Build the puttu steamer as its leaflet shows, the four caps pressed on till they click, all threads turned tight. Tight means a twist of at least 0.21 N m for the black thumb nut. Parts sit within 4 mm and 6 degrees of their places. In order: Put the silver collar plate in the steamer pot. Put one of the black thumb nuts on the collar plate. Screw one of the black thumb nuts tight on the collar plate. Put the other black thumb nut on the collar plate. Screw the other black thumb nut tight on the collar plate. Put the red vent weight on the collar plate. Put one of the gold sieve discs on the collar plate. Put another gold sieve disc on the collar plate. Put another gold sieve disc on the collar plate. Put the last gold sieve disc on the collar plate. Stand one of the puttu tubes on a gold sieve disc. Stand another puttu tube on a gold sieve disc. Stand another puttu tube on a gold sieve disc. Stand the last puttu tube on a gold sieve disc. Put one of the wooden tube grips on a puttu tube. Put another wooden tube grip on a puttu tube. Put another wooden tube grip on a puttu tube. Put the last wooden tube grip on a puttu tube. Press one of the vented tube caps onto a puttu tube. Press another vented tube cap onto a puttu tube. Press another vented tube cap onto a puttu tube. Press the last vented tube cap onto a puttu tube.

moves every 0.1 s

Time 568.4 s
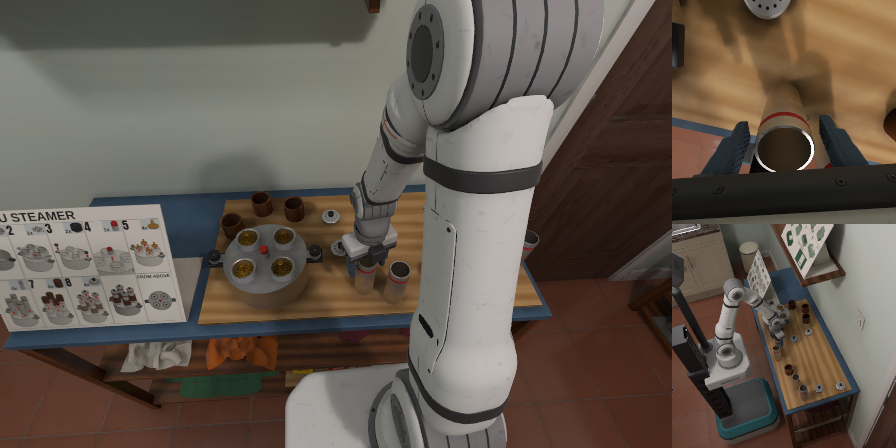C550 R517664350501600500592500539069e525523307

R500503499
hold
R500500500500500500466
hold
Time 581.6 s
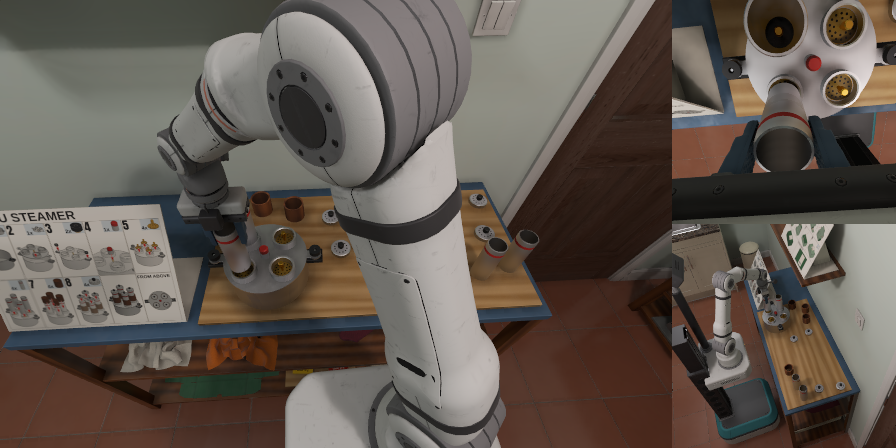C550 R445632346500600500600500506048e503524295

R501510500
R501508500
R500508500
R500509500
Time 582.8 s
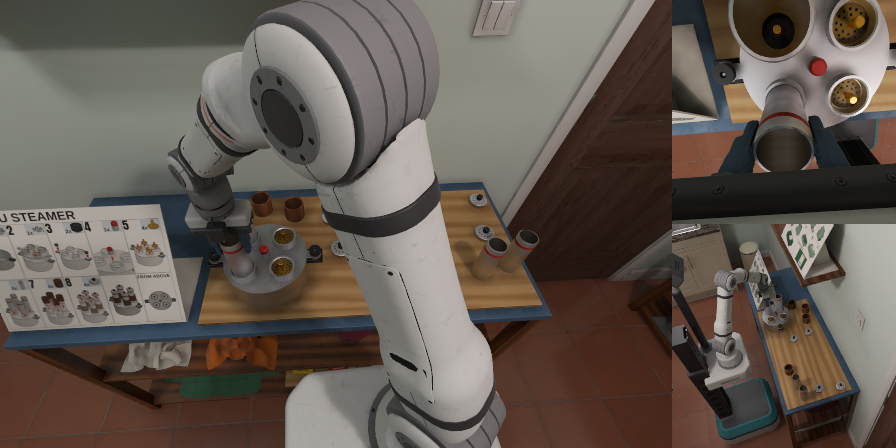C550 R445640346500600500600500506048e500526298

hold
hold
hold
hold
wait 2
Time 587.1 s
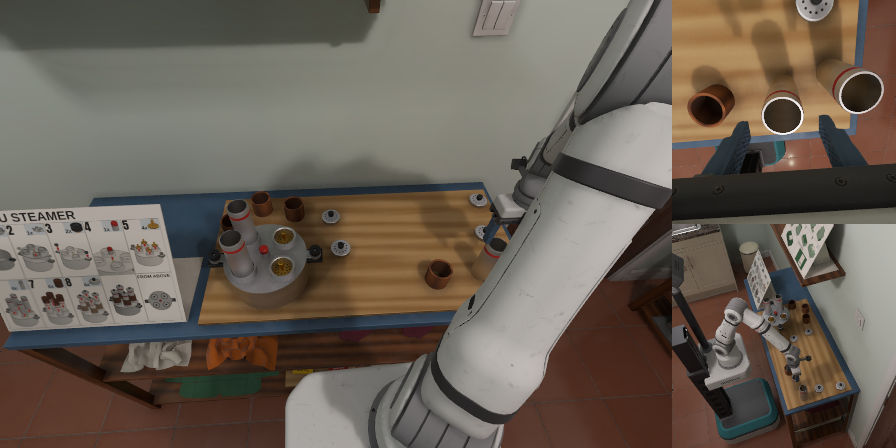C550 R596648361500600500600500505068e559526305

R499506501
R499512501
R499520501
R500524500
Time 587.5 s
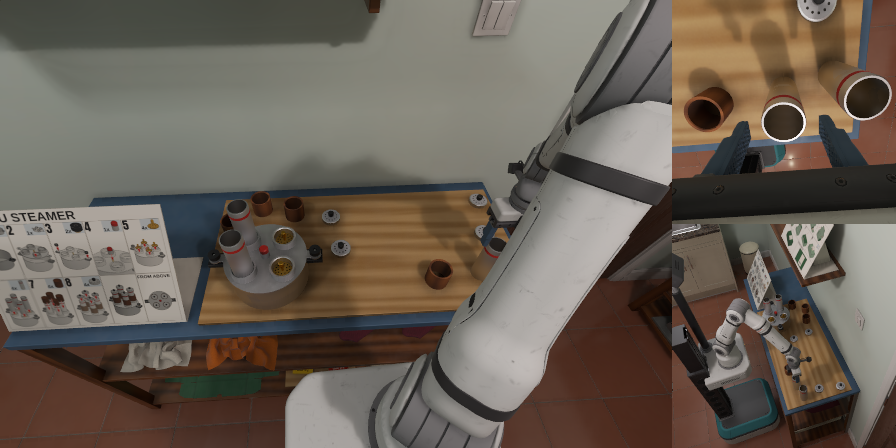C550 R595653361500600500600500505068e560527308

R500525500
R500523500
R500518500
R500514500
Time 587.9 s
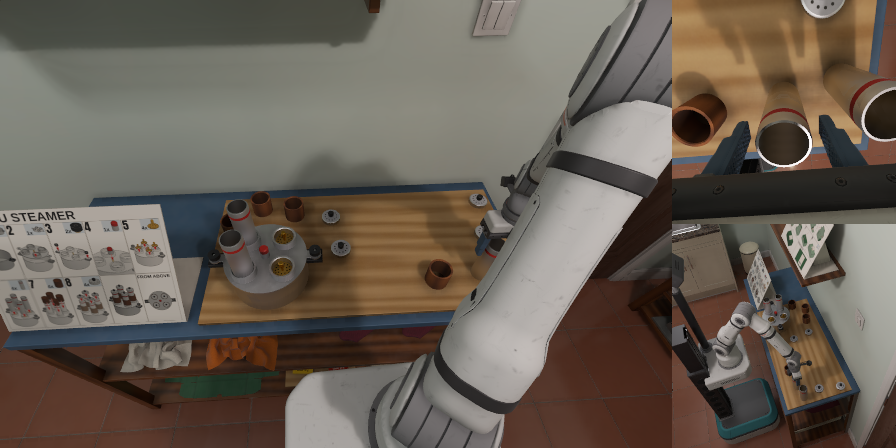C550 R595662361500600500600500505068e564531313

R500508500
hold
hold
R500499499500500500466
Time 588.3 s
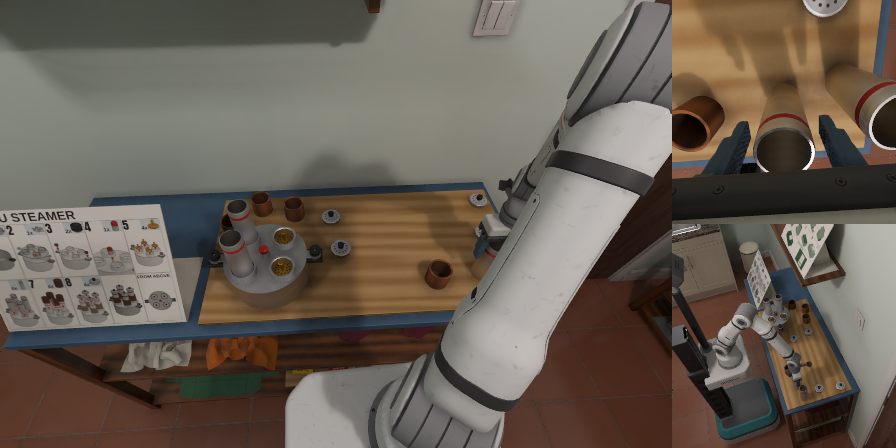C550 R595664361500600500600500505068e564532314

hold
hold
hold
hold
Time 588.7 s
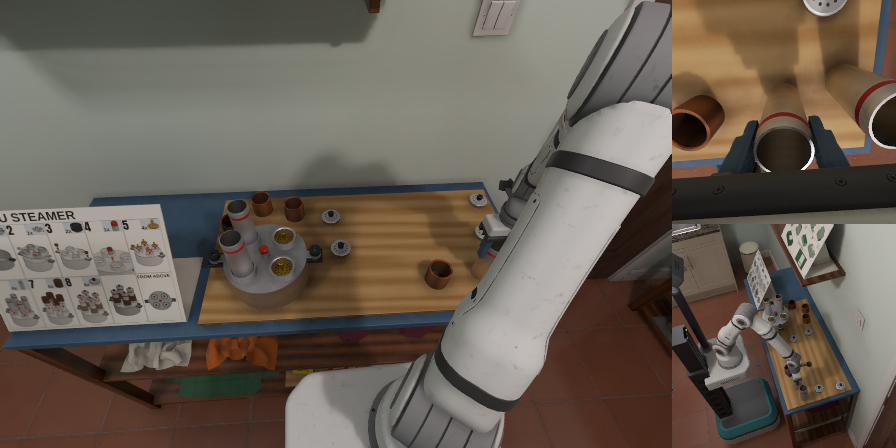C550 R595664361500600500600500505048e564532314

hold
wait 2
R500483501
R500465501
R500449500
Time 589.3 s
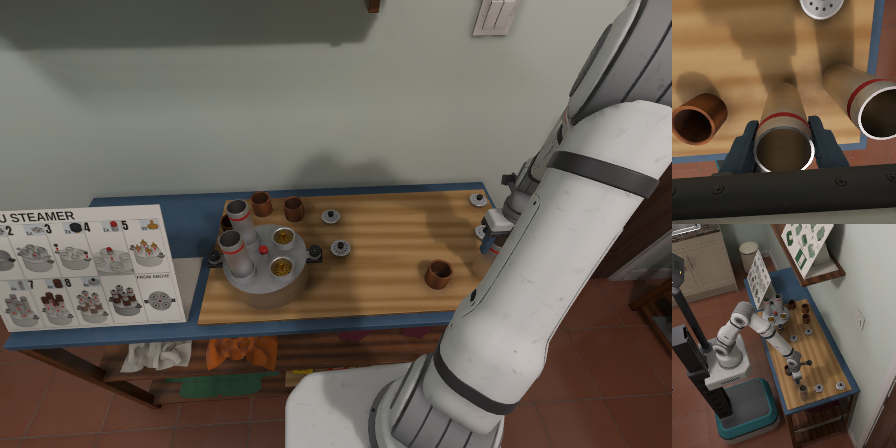C550 R595658361500600500600500505048e562529310

R496445499
R482451502
R464462503
R450476504
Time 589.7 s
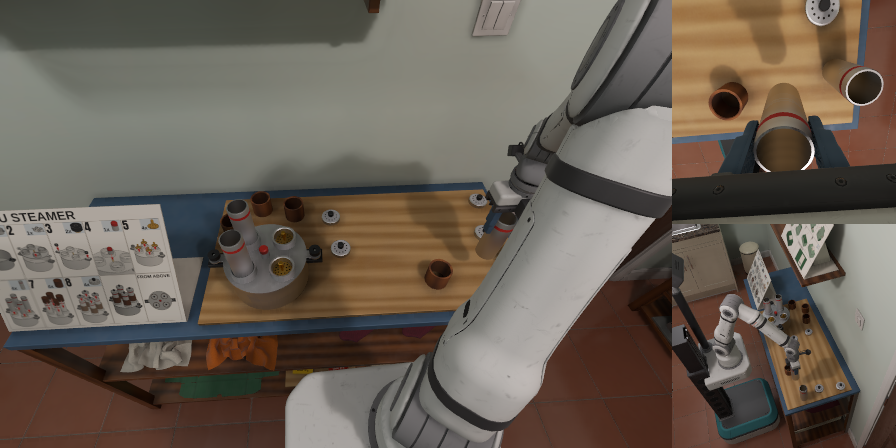C550 R588639362500600500600500505048e552522300

R445485504
R442492504
R441494504
R441495505
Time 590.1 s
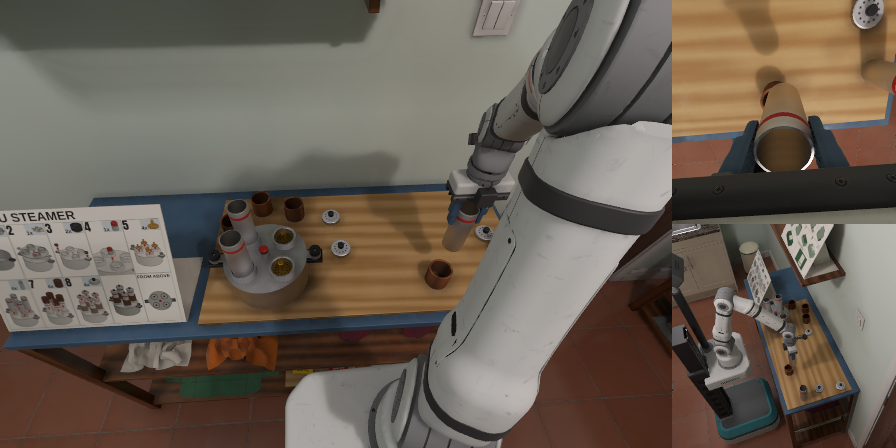C550 R566634363500600500600500506048e542519294

R441495505
R441496505
R441496504
R441496504
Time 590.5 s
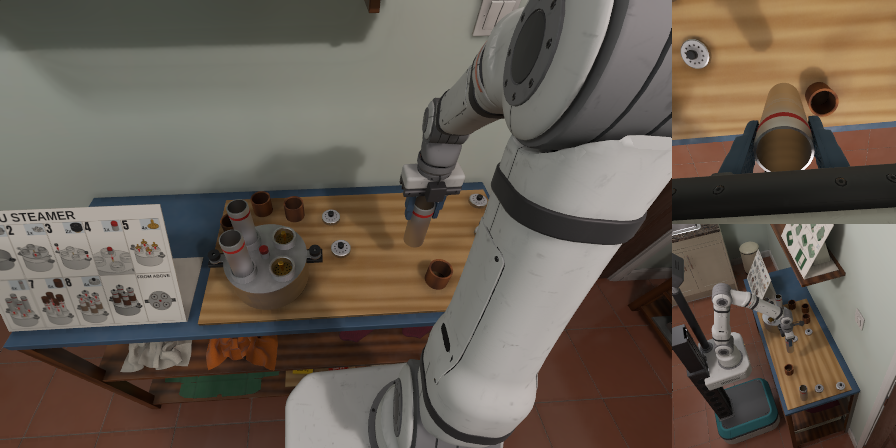C550 R545632365500600500600500505048e535518291

R441496505
R440496505
R440496505
R440496504
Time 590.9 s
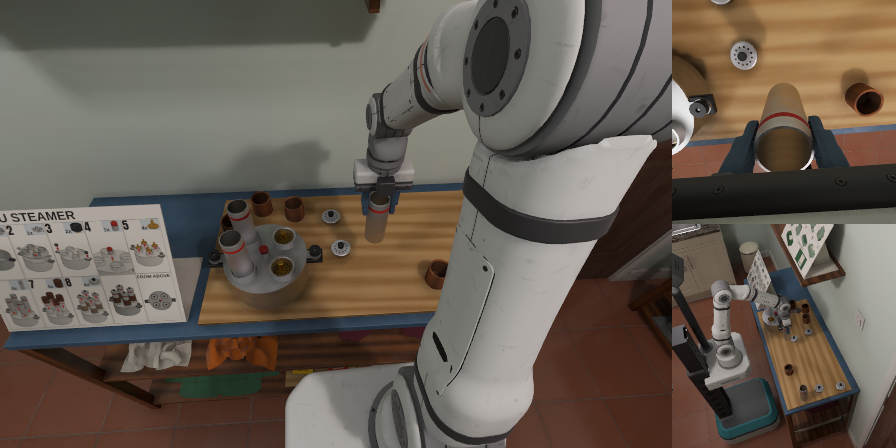C550 R519630366500600500600500506048e530518292

R441496505
R441496505
R441496505
R440496505
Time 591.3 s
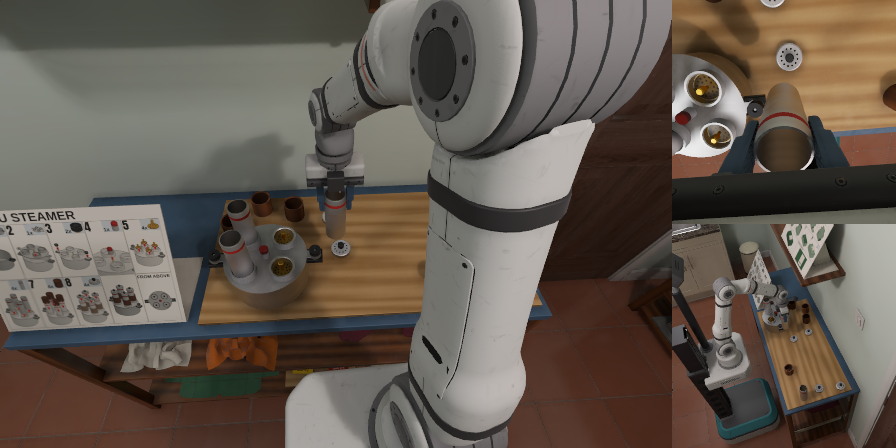C550 R495628368500600500600500506048e523519296

R440497505
R442499505
R446503504
R461509503
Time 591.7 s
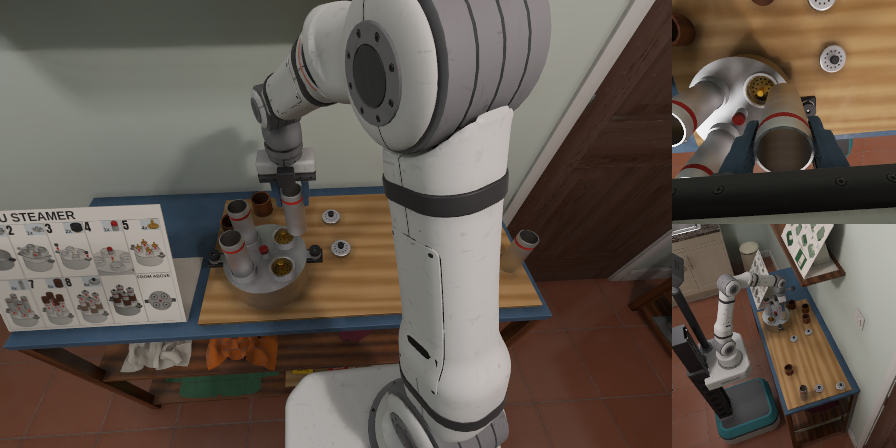C550 R475627369500600499600500506048e513523301

R476513502
R490510501
R497504500501500500500
hold
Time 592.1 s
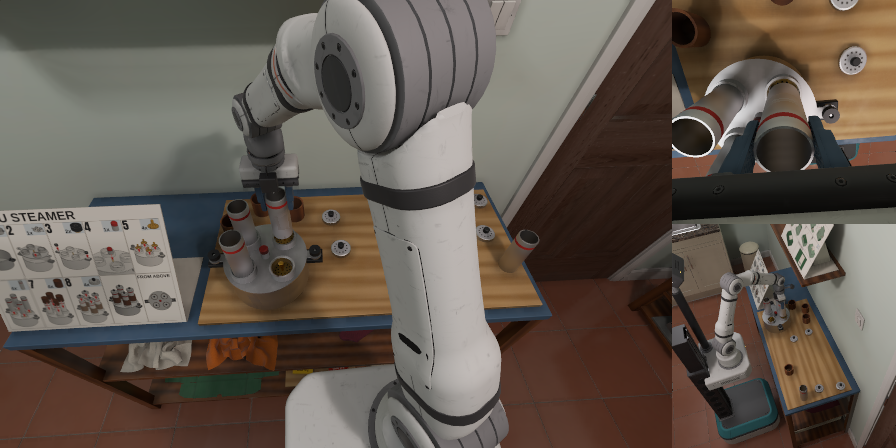C550 R466631370500600500600500506048e509525304

hold
hold
R500503500
R499507500
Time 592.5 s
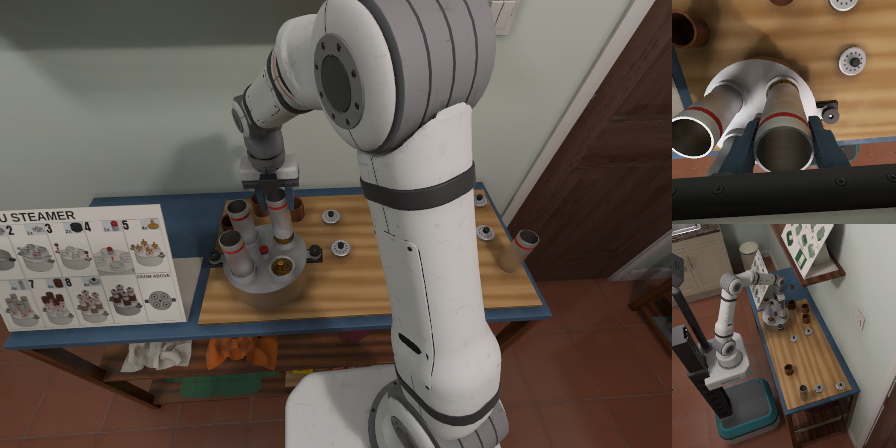C550 R466632370500600500600500506048e509525304

R499509500
R499508500
R500508500
R500509500
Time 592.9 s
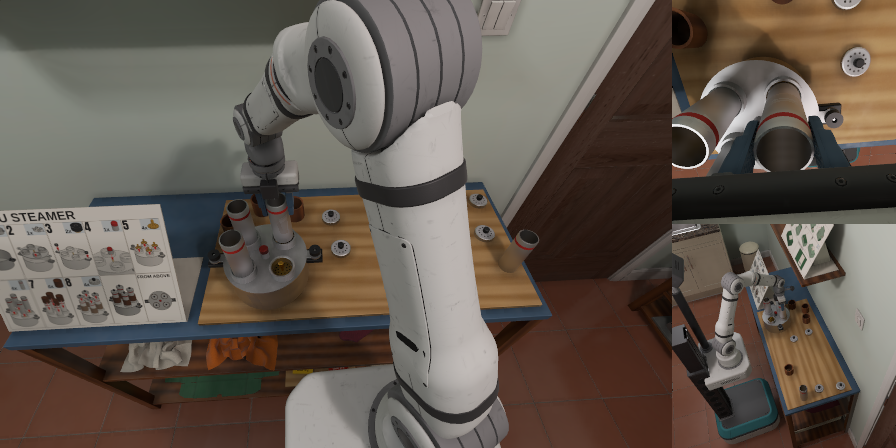C550 R466636370500600500600500506048e508526306

R500510500
R500510500
R501508500
R500505500
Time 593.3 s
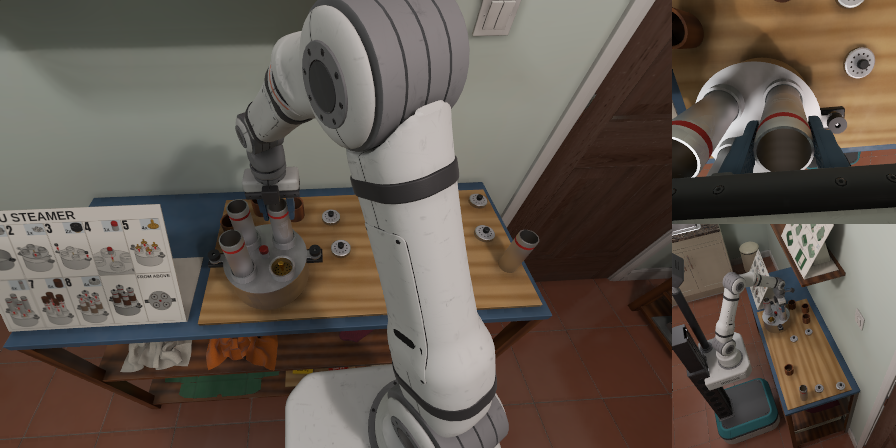C550 R466640370500600500600500506048e507527308

hold
hold
R500501500500500500513
hold
hold
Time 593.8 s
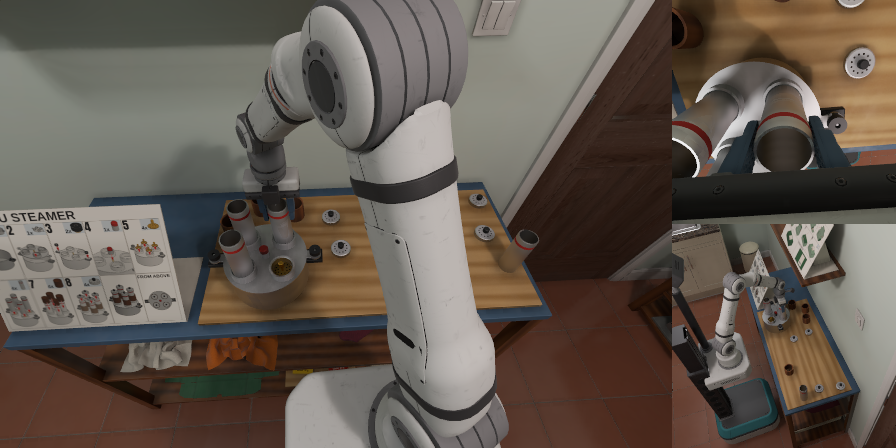C550 R466640370500600500600500506053e507527308

hold
hold
hold
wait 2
R500483500
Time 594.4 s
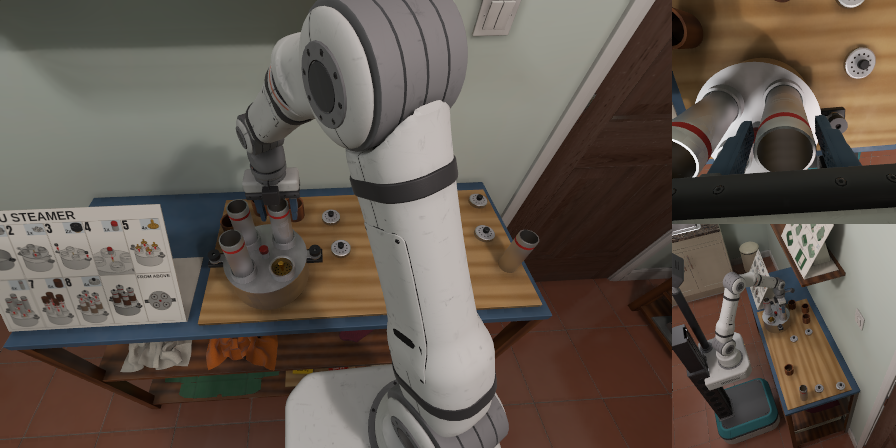C550 R466640370500600500600500506061e507527308

R501465500
R507451500
R515450499
R530459499
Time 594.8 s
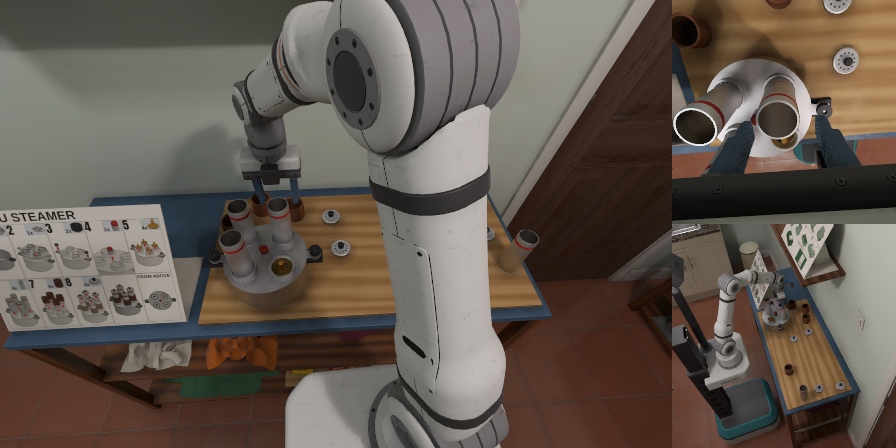C550 R469624370500600500600500506061e513523301

R544472499
R554487499
R557498499
R558505499
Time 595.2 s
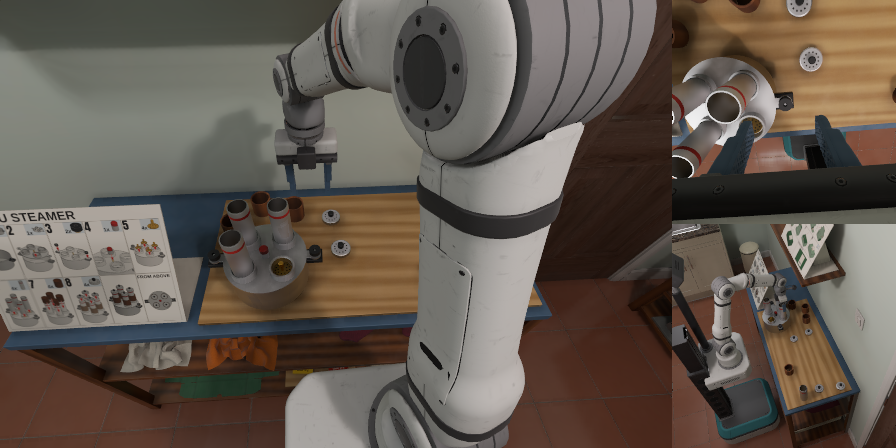C550 R488617370500600500600500506061e522519293

R558509498500500499508
R558510498
R557510498
R558510499
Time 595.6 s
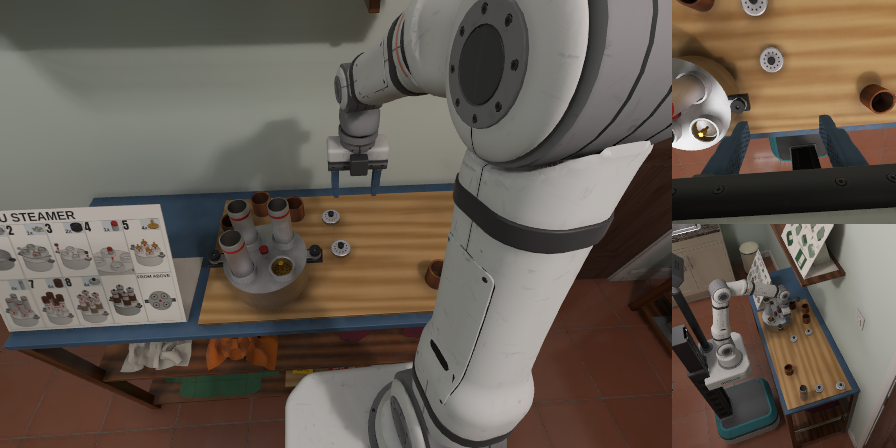C550 R511620369500600500600500506069e528517290

R558510499
R558510499
R557509498
R557510498499500500500
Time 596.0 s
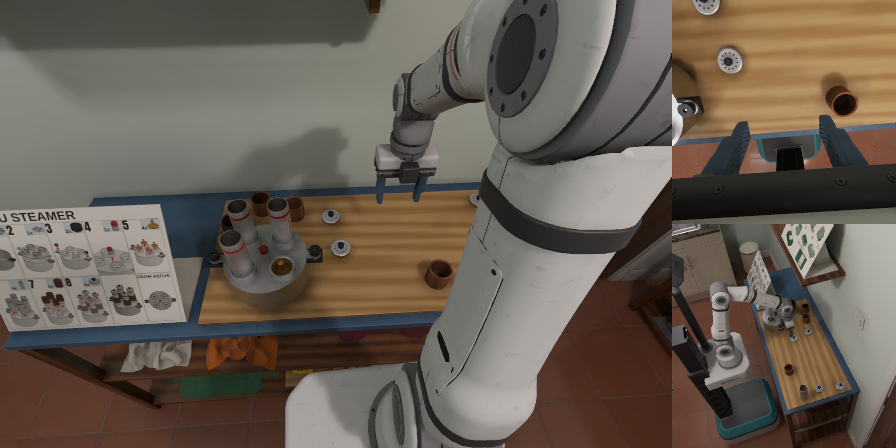C550 R532624369500600500600500506069e533517290

R558510499
R558510499
R558510499
R558510499
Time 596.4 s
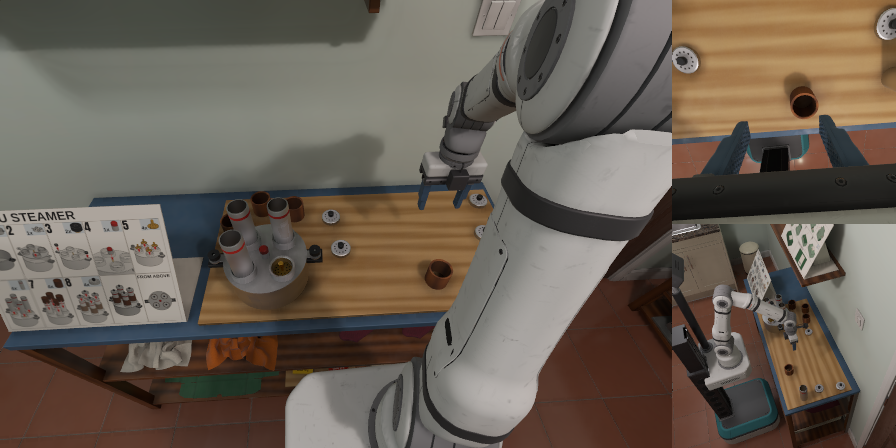C550 R554628368499600500600501506069e540518293

R558510499
R558510499
R558510499
R558511499
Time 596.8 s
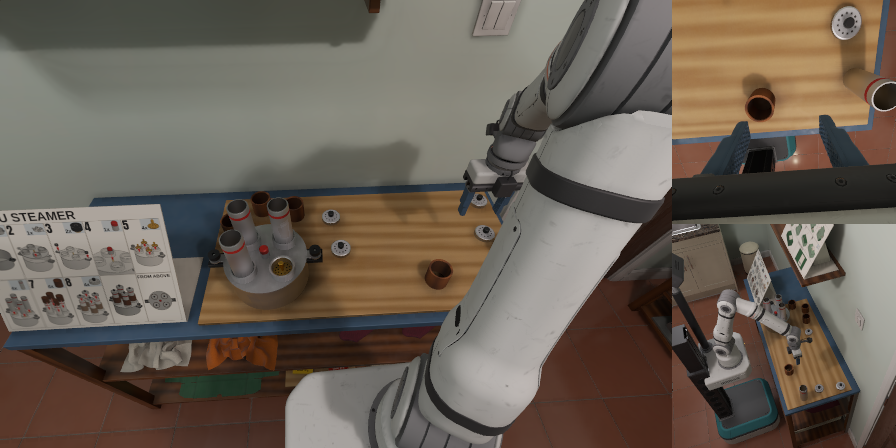C550 R581632368499600500600501506069e548521299

R558511499
R557511499
R556513499
R552520499
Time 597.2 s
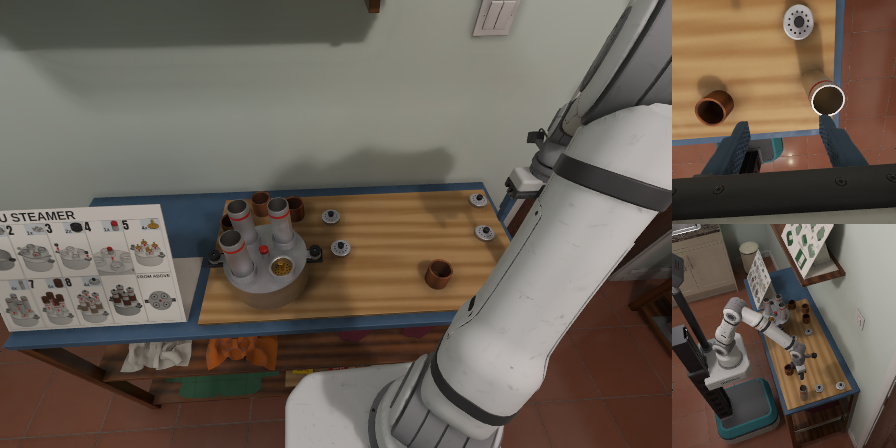C550 R603636367499600500600501506069e560526305

R544526499
R528528500
R512524501
R502515500
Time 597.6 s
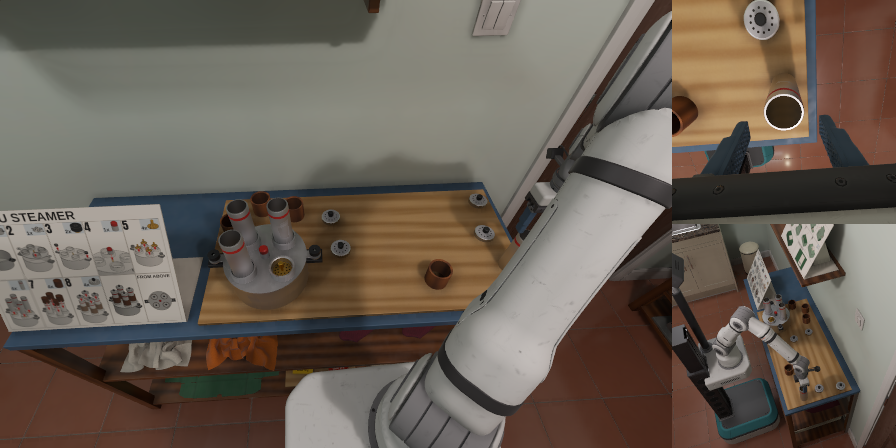C550 R616647367499600500600501506069e569532310

hold
hold
hold
hold
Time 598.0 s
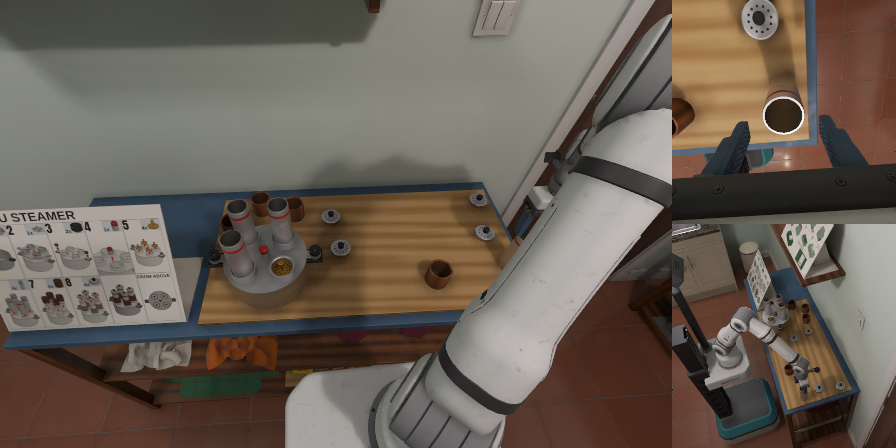C550 R616648367500600500600500506069e570533311

R500506501
R500512501
R500520501
R500524501
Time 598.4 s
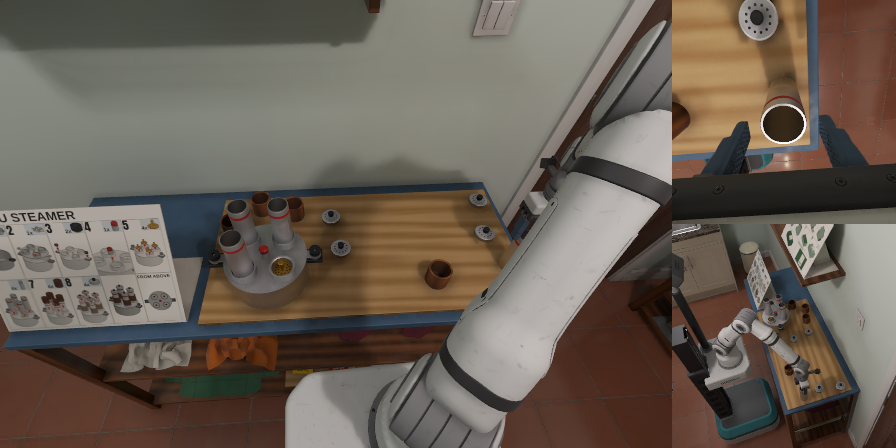C550 R616654367500600500600500506069e571534313

R500525500
R500522500
R500518500
R499514500
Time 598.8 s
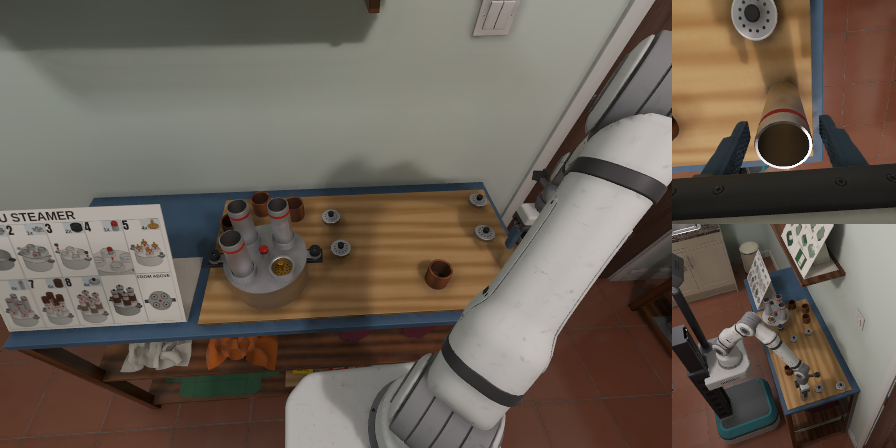C550 R616662367500600500600500506069e574538317

R500508500
hold
hold
R500500500500500500466
hold
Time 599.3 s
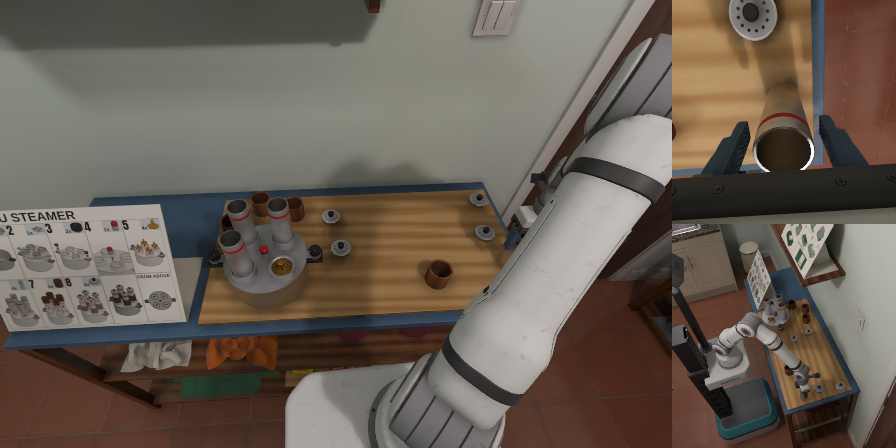C550 R616664367500600500600500506069e575539318

hold
hold
hold
hold
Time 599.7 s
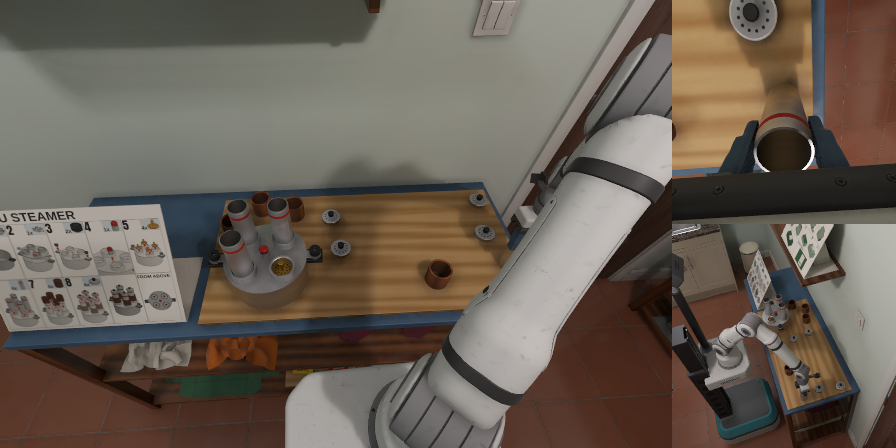C550 R616664367500600500600500506047e575539318

hold
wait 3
R500483500
R499466500
R497452499
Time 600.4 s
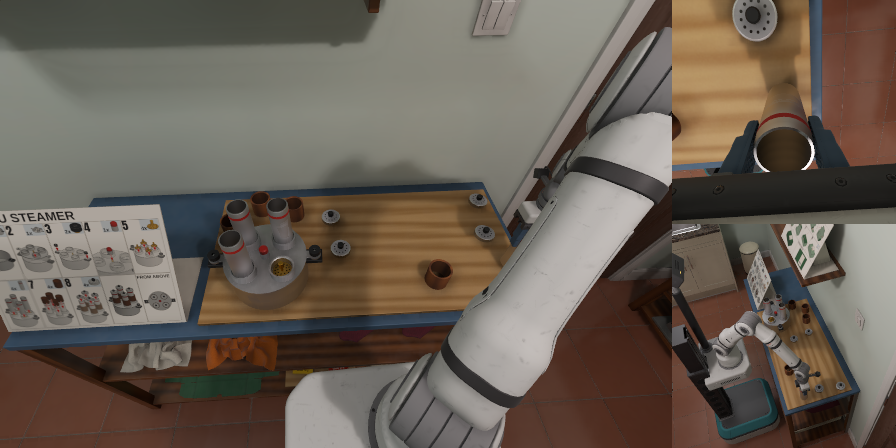C550 R616658367500600500600500506047e573536315

R492451498
R476461498
R458474496
R446486493
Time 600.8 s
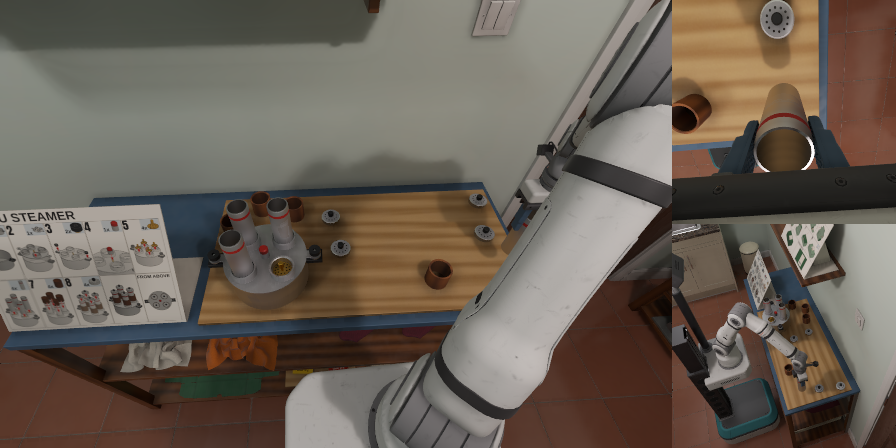C550 R607642366500600500600500506047e563528307

R444490493
R444493493
R444493493
R444493493
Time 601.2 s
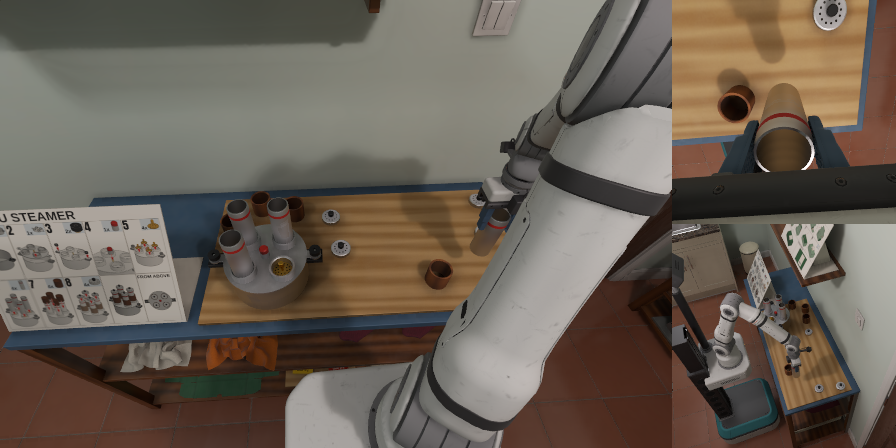C550 R584639363500600500600500506047e551522300

R444493493
R444494493
R443494493
R443494493
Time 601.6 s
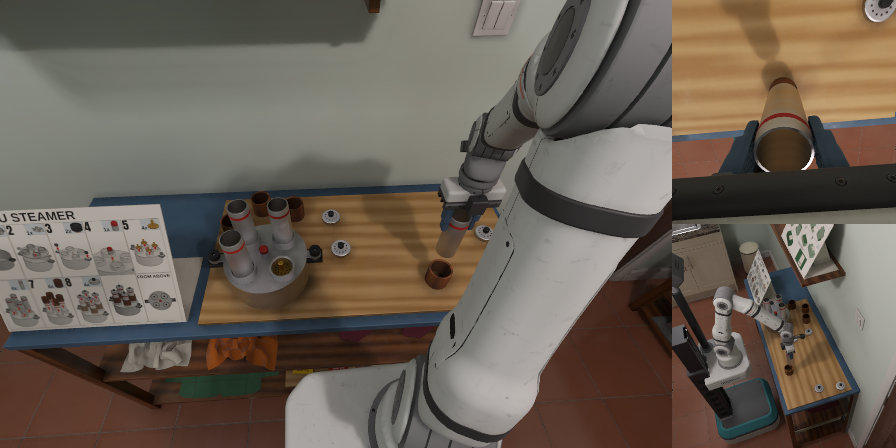C550 R565637361501600500600499506047e541518293

R444493494
R444493494
R443494493
R443494493
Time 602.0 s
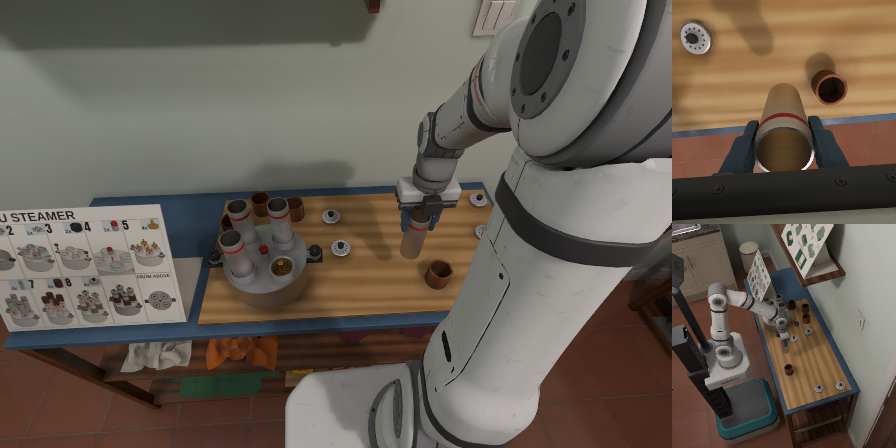C550 R539634357501600500600499506047e534517286

R443494493
R444494494
R443494494
R443493494
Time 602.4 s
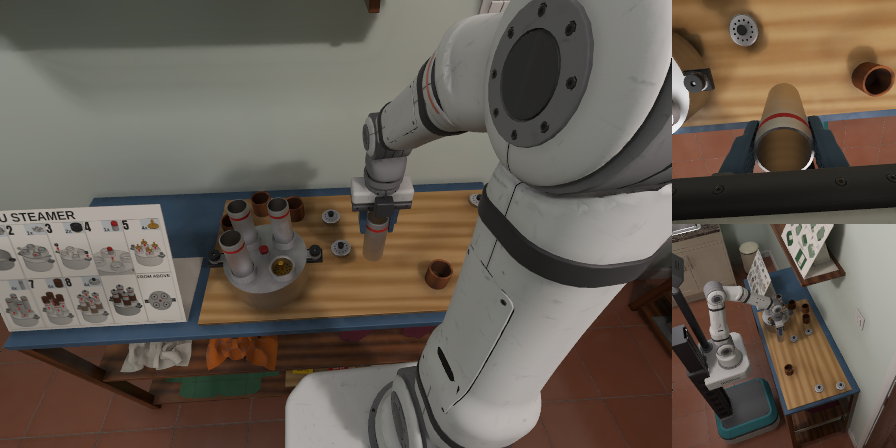C550 R520632355501600500600499506047e530516283

R443493493
R443494493
R443494494
R443494494
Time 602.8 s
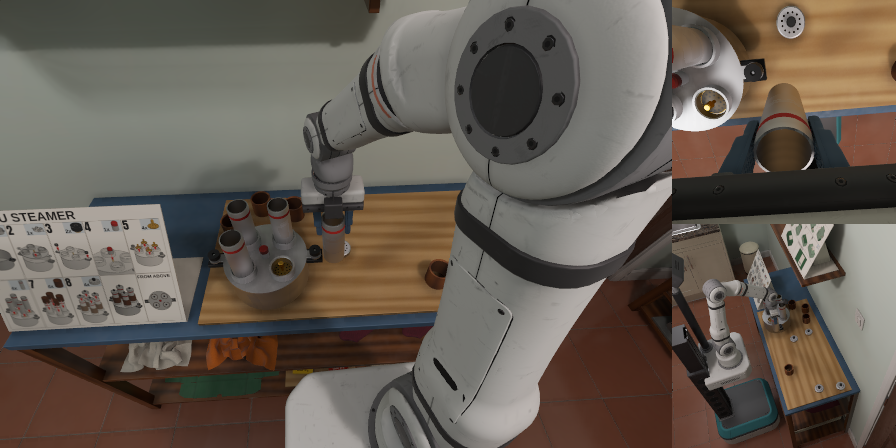C550 R495629351501600499600500506047e526516284

R443494494
R444497493
R448501494
R462507496
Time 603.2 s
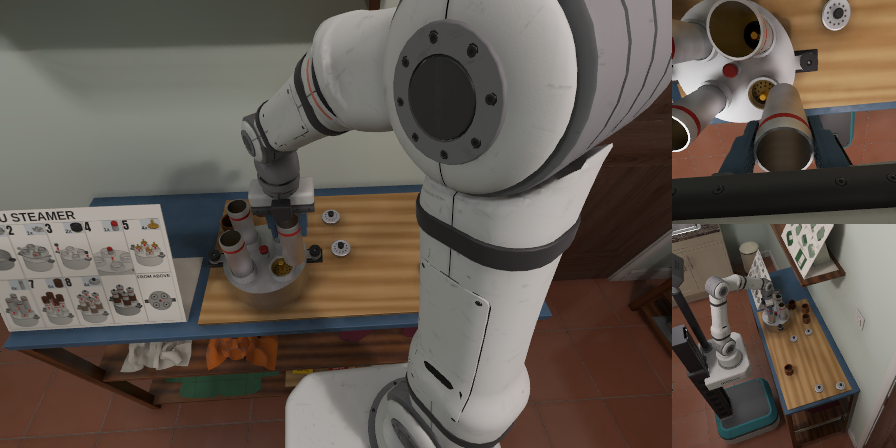C550 R473628348500600499600500506047e519518287

R477512498
R490509499
R497504500
hold
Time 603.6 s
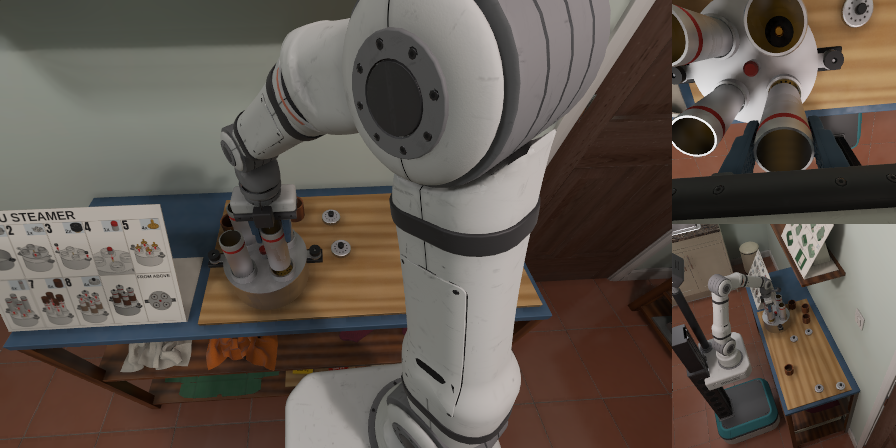C550 R467631348500600499600500506047e515519290

hold
hold
R500503500
R501507501
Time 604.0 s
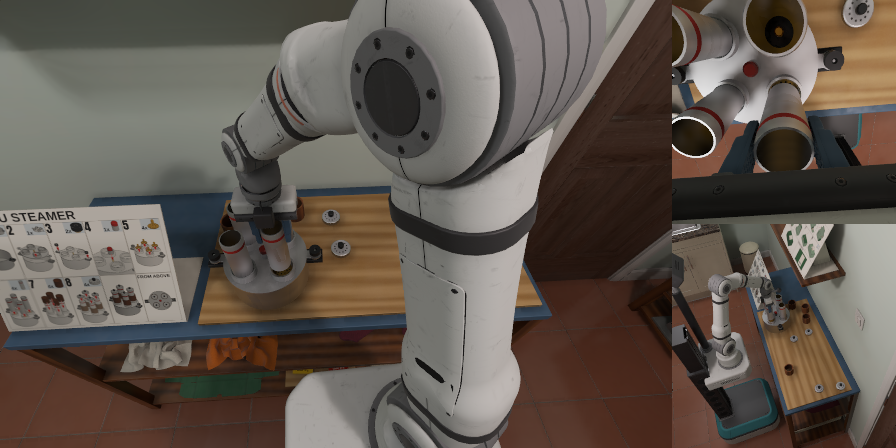C550 R467632348500600499600500506047e515519290

R501509501
R501508500
R500508499
R500509499
